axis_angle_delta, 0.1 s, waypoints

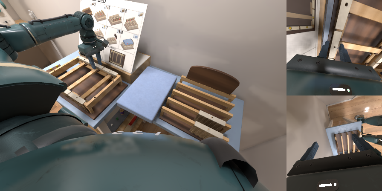R 548 -258 350, 0 0 -100, -100 0 0, 110. L 405 530 82, -8 1 -100, -100 2 8, 34. Base. Head 31 52. Camera 94 39 466, 53 32 -78, 52 -85 0

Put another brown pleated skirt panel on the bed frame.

right position: 0.0 0.0 0.0; rotation: 0.03 -0.98 0.20 0.7
left position: 0.0 0.0 2.0; rotation: -0.51 -0.41 0.76 0.8
base: 0.0 0.0 0.0
head: -0.1 -0.2
